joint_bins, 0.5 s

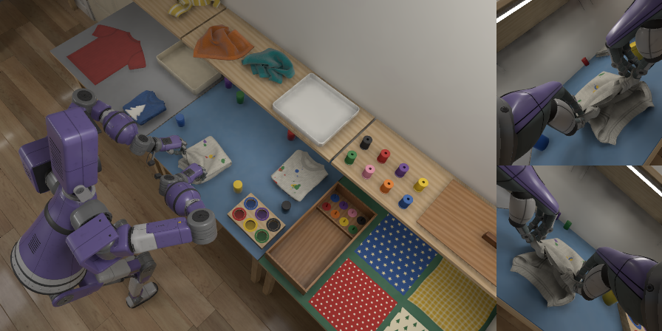R joints 125 32 -120 124 18 -71 105, 515 -41 787, 25 2 -97, 95 19 25, 0, tips 16 45 122, 21 58 125, 4 55 124, -12 52 121. L joints 107 50 -99 125 16 -65 82, 526 106 788, 25 -2 -97, -95 21 -25, 0, tips 16 -45 122, 21 -59 125, 4 -57 124, -13 -54 122. Torso joints 320. Base. Camera 192 -773 2353, 30 36 -88, 78 -62 1

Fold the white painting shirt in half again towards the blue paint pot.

125 128 126 130 121 124 132 0 128 128 128 128 128 128 128 128 128 128 128 128 124 129 126 131 119 126 132 2 128 128 128 128 128 128 128 128 128 128 128 128 128 128 128 128
